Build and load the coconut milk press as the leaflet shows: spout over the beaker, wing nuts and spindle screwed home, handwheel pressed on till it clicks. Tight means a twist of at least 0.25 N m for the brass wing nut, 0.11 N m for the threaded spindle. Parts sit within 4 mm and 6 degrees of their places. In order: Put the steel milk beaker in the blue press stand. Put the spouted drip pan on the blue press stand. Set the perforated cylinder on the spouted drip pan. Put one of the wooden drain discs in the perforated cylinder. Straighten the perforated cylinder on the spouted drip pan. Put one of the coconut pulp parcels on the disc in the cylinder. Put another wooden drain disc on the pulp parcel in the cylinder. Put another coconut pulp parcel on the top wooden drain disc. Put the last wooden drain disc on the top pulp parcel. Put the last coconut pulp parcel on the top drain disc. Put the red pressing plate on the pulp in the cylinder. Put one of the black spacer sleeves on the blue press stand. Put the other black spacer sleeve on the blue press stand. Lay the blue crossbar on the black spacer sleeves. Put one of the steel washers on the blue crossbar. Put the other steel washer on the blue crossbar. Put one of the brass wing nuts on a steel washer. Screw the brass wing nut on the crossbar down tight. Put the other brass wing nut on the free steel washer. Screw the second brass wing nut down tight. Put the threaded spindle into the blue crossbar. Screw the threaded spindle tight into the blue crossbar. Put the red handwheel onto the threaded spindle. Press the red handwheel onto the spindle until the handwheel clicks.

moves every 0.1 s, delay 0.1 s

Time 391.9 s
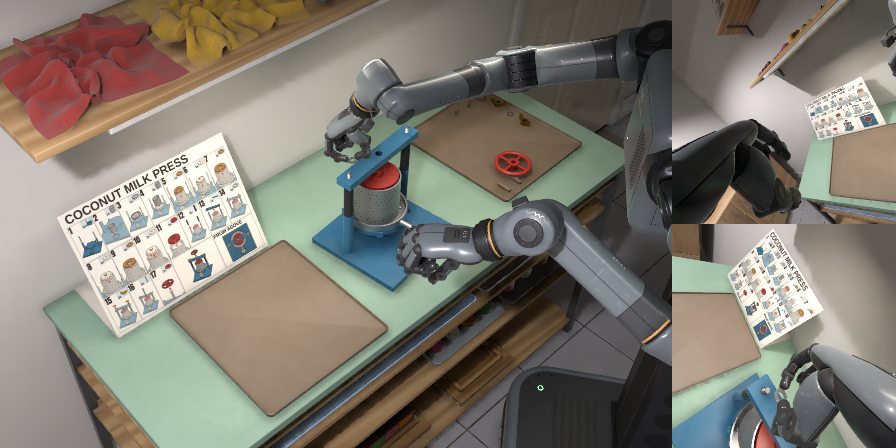C545 R504791593527596498409526532005t517530608i525558609m506545563r487542557e594753627 L532750479468594507592533481024t517482624i526426625m506456575r487460566e641751430

R497514499
hold
R500501501
R500500499500500501500
hold
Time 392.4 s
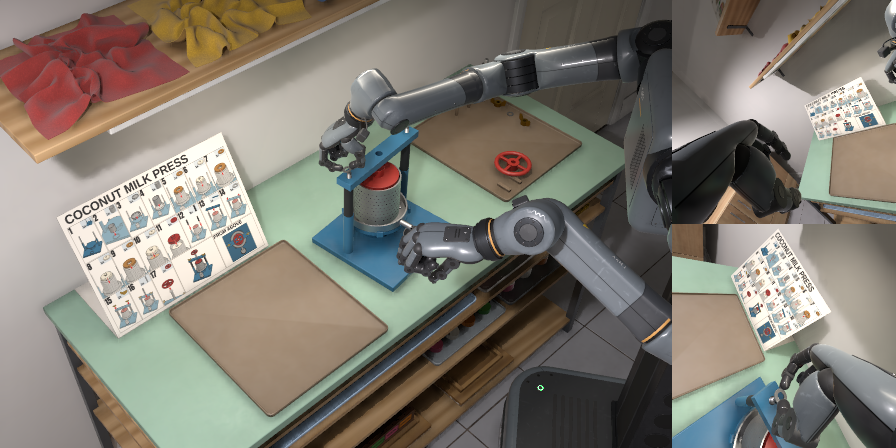C545 R503795593526597497409526531005t517530608i525558609m506545563r487542557e595754626 L532750479467594507592533480024t517482624i526426625m506456575r487460566e641751430

hold
hold
hold
R500501501
R500501501
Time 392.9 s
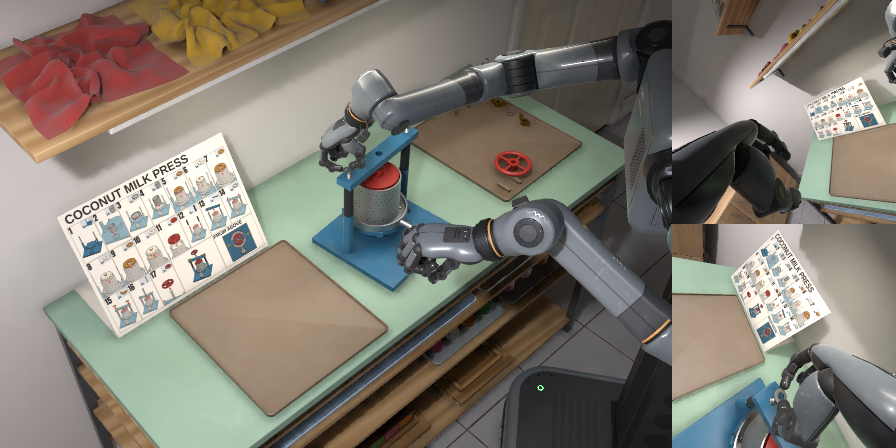C545 R503795593526597497408525531005t517530608i525558609m506545563r487542557e595755626 L532750479467594507592533480024t517482624i526426625m506456575r487460566e641751430

hold
hold
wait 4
R501502500499500499500
R502505500499500498500
R503505500499500498500
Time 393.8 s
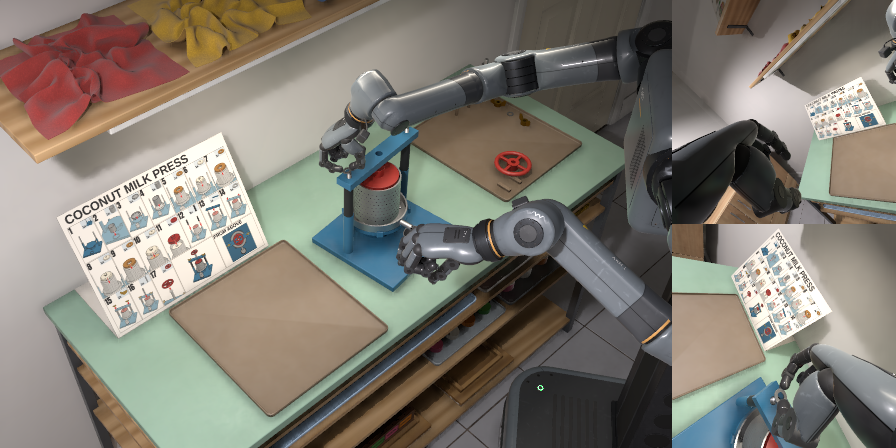C545 R504796593527596497409527531005t517530608i525558609m506545563r487542557e595755626 L532750479467594507592533480024t517482624i526426625m506456575r487460566e641751430

hold
R502500500
R502500500
R502501500t502509497r500501500
R501501500500500501500e501499505
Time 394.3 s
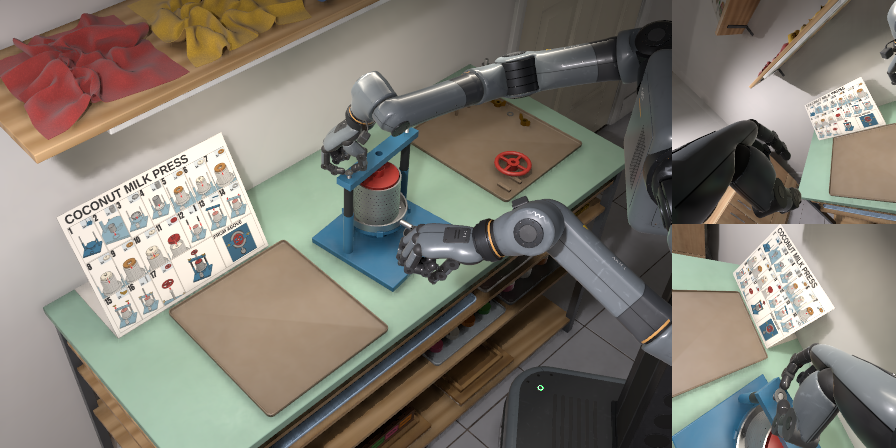C545 R505797593528596496409528531005t517530608i525558609m506545563r486542557e595756627 L532750479468594507592533480024t517482624i526426625m506456575r487460566e641751430

R502501500501500506500
R502501500501500511500
R502502500501500514500
R502502500501500515500
R501501499501500510500
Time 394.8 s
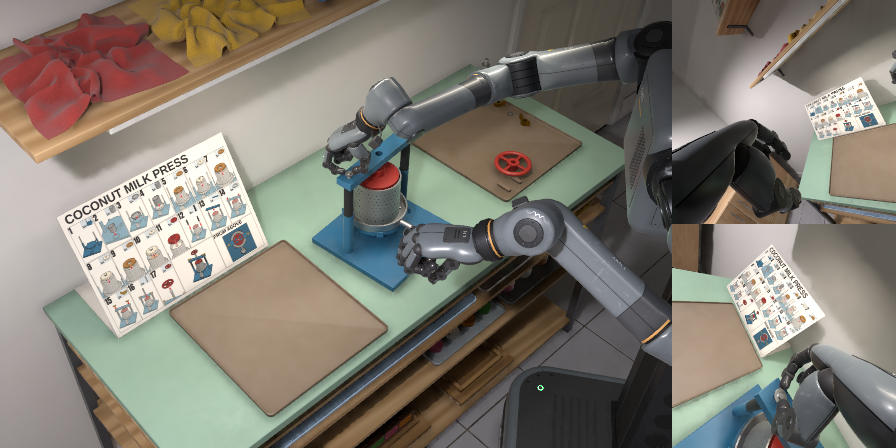C545 R505798593508600498405509531005t518530608i525558609m506545563r486543557e600762634 L532750479467594507592533480024t517482624i526426625m506456575r487460566e641751430

hold
hold
R500500500
hold
hold
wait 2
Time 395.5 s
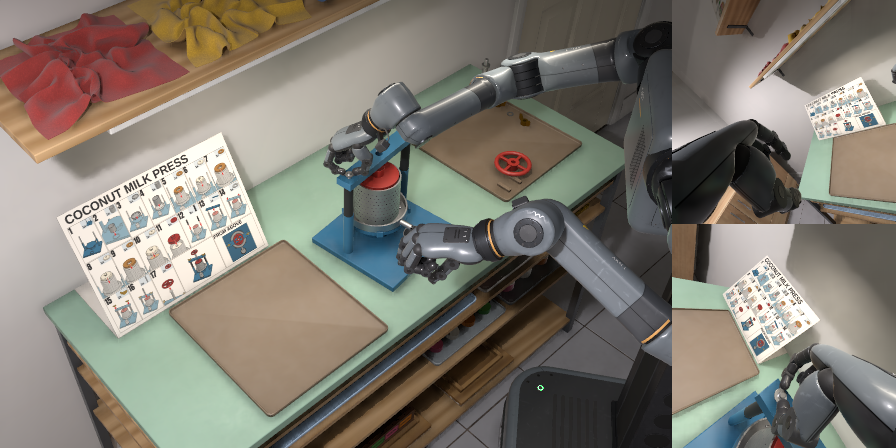C545 R505798593506600498405506532005t517530608i525558609m506545563r486543557e601762635 L532750479467594507592533480024t517482624i526426625m506456575r487460566e641751430

hold
hold
R500500499
hold
hold
R500501499
R500503499499500500500
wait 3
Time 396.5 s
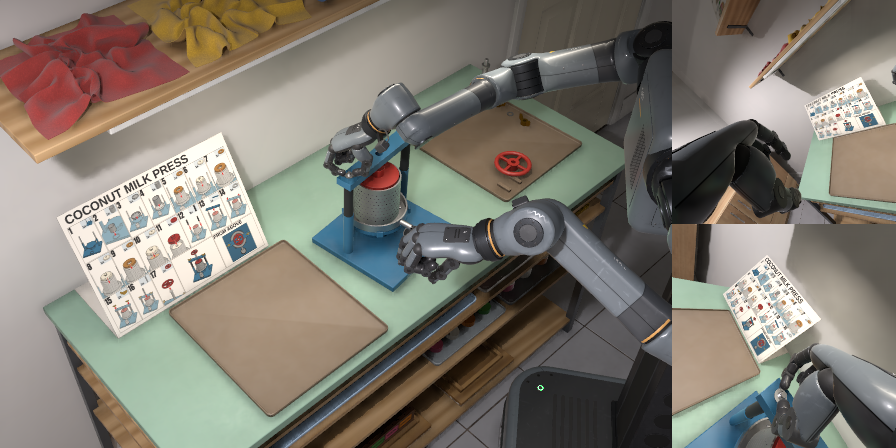C545 R505799592506600497405506532005t517530608i525558609m506545563r486543557e601763635 L532750479467594507592533480024t517482624i526426625m506456575r487460566e641751430

Rt502504498i500496498
Rt501500500i500499500
Rt500499500i500501500
Rt500498500i500502500
Rt499497500i500503500
Rt500493501i501508500m500499504r500499504
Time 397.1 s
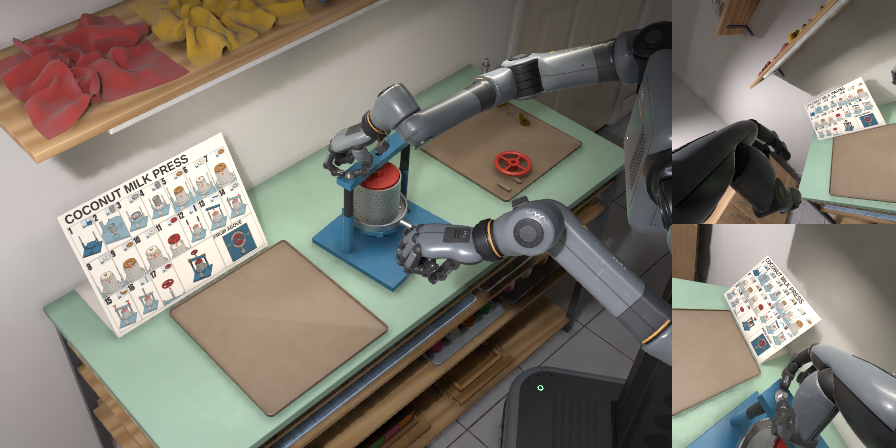C545 R505799592506600497405506531008t518528608i525560609m506545563r486543557e601763635 L532750479468594507592533480024t517482624i526426625m506456575r487460566e641751430

Rt500496500i501508500m500500506r500499505
R500500501m500500506r500499505
Rt500500499m500500506r500499505
R500500501m500500505r500499505
Rm500499504r500499504 L500500501
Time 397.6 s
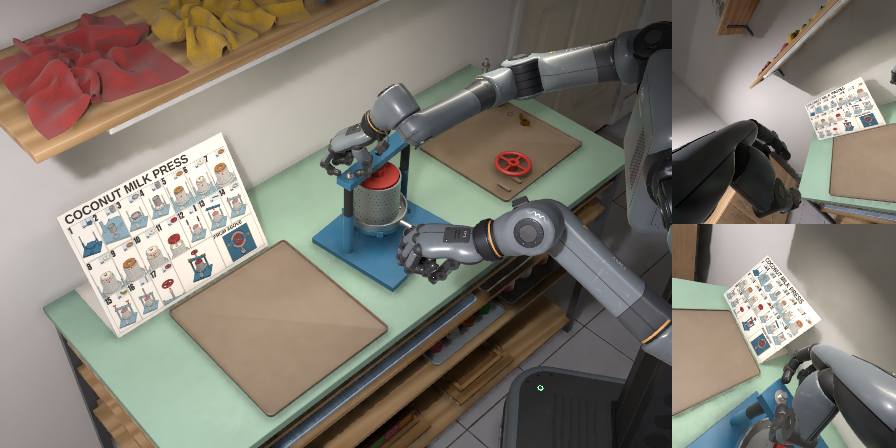C545 R505799592506600498405506531015t518524608i526568609m506544572r487541564e601763635 L532750479468594507592533480024t517482624i526426625m506456575r487460566e641751430

hold
Rm500500502 L500500500
Rm500500501
hold
R500496500
R500489500
R503483502500500501500
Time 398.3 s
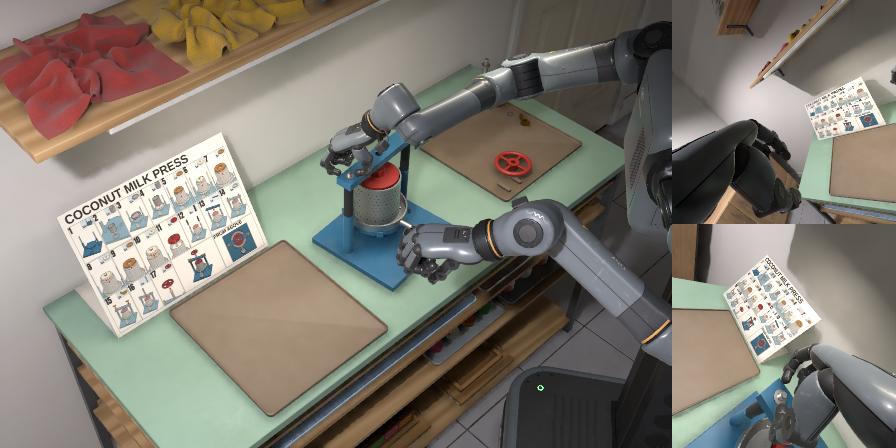C545 R505797592505600497405506532015t518524608i526568609m506544575r487541566e601762635 L532750479468594507592533480024t517482624i526426625m506456575r487460566e641751430

R507480507
R515484519 L501499500
R526492532
R534499541e530509540
R537500545e535507541
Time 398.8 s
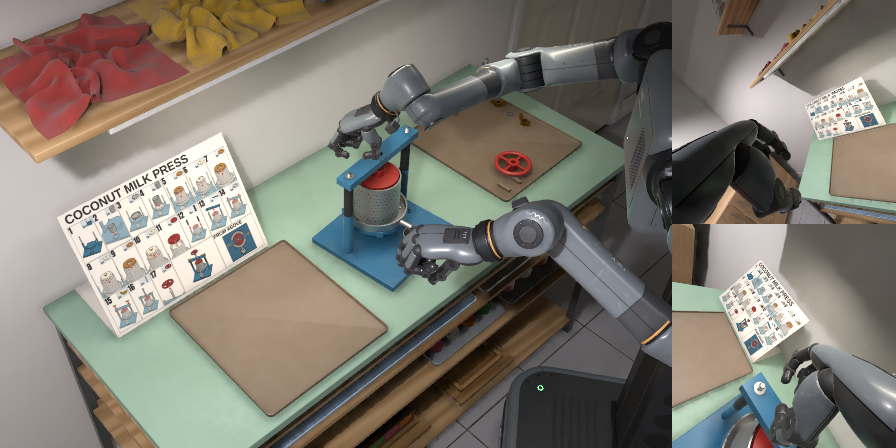C545 R513790602504600498405505531015t518524608i526568609m506544575r487541566e609764648 L532750479468594507592533480024t517482624i526426625m506456575r487460566e641751430

R537500545e538505538
R537500543
R537501543
R536500544501500500500
R536500545
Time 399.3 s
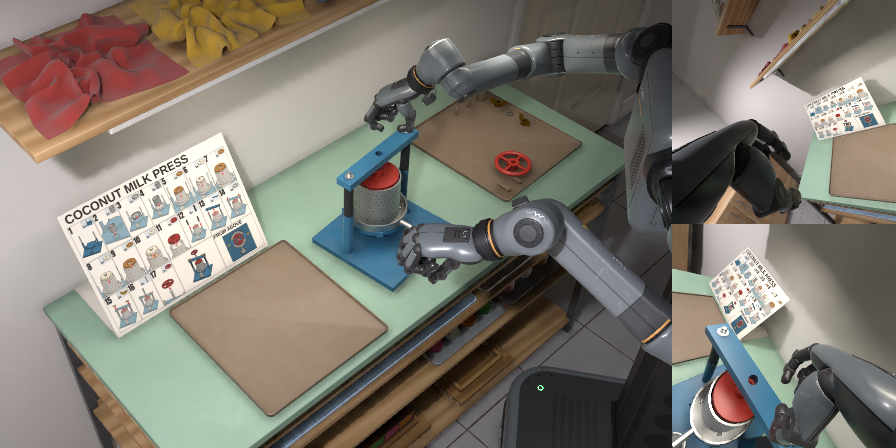C545 R531790623504600498405504532015t518524608i526568609m506544575r487541566e627766663 L532750479468594507592533480024t517482624i526426625m506456575r487460566e641750430

R537501545
R536501543
R536500543500501500500e550483520
R536502543
R536505543
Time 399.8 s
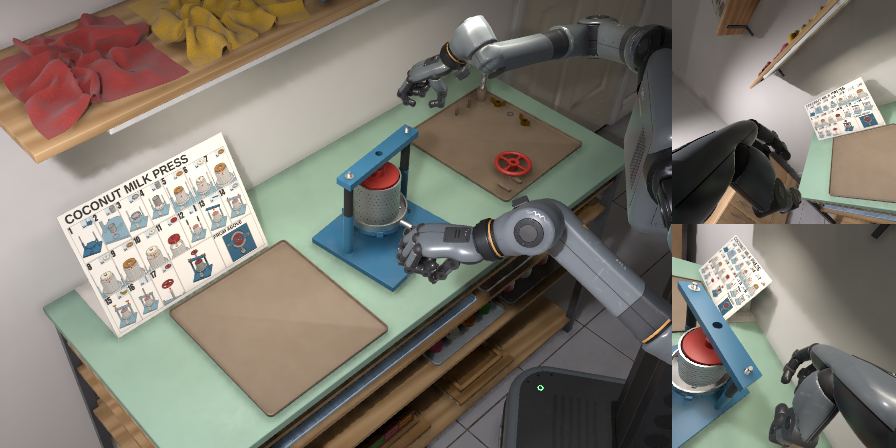C545 R552790649503600498405503532015t518524608i526568609m506544575r487541566e659759677 L532750479468594507592533480024t517482624i526426625m506456575r487460566e641751430

R536510543
R535516542
R533521540
R531526538501500500500
R531530537
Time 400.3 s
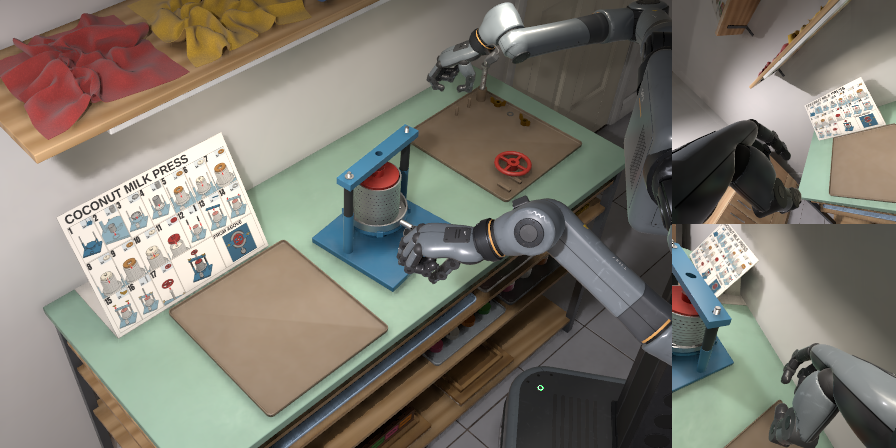C545 R569797669503600498405503532015t518524608i526568609m506544575r487541566e680754678 L532750479467594507592533480024t517482624i526426625m506456575r487460566e641751430

R531532537
R531532536500501500500
R530532536
R530532536
R530532536
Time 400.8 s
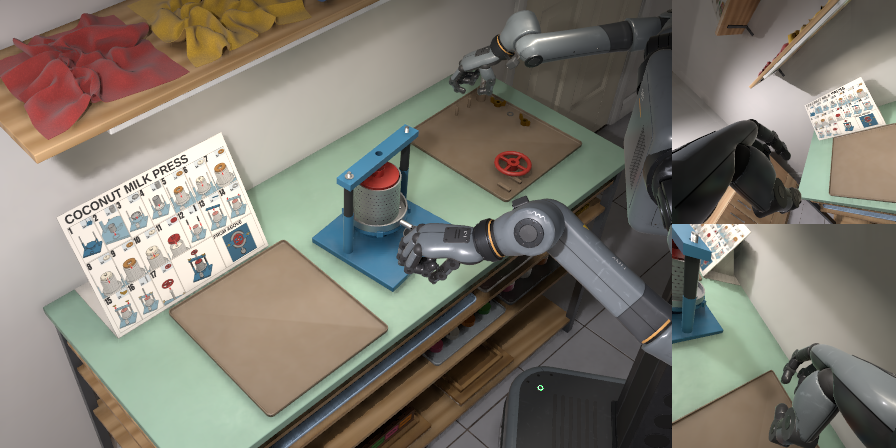C545 R586813688502600498406502533015t518524608i526568609m506544575r487541566e697756671 L532750479467594507592533480024t517482624i526426625m506456575r487460566e641751430

R530532536501500501500
R530531536
R530531535
R530532536
R530532536
